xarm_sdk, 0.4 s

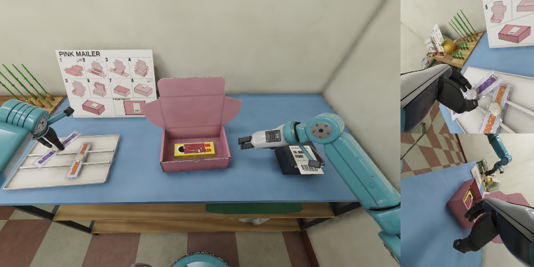R 493 -190 103, 44 3 -90, 1 100 4, 60, tips 15 9 124, 22 85 125, 4 84 126. L 497 512 104, 0 0 -100, -42 -91 -1, 31, tips 15 -24 124, 20 -69 125, 4 -72 125. Base. Head 0 50. Camera 155 0 573, 64 0 -76, 0 -100 0
right.set_servo_cartesian([493.1, -190.5, 102.9, 177.5, 26.1, 178.4])
right.set_gripper_position(534)
right.move_thumb(14.6, 9.1, 123.9)
right.move_index(21.6, 84.6, 125.3)
right.move_middle(4.3, 84.3, 125.6)
left.set_servo_cartesian([496.5, 512.0, 103.9, -179.7, -0.1, -24.9])
left.set_gripper_position(272)
left.move_thumb(15.2, -24.4, 124.2)
left.move_index(20.5, -68.7, 125.3)
left.move_middle(3.8, -71.7, 125.3)
base.move(0.0, 0.0, 0.0)
head.move(0.0, 49.9)

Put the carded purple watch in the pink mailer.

right.set_gripper_position(538)
right.move_thumb(14.8, 8.6, 123.8)
right.move_index(21.6, 83.9, 125.4)
right.move_middle(4.3, 84.6, 125.9)
left.set_servo_cartesian([496.1, 409.2, 107.4, -180.1, 0.0, -37.5])
left.set_gripper_position(140)
left.move_thumb(15.9, -38.4, 120.9)
left.move_index(20.6, -60.0, 123.1)
left.move_middle(4.1, -64.6, 123.2)
base.move(0.0, -0.1, 0.0)
head.move(0.1, 49.9)
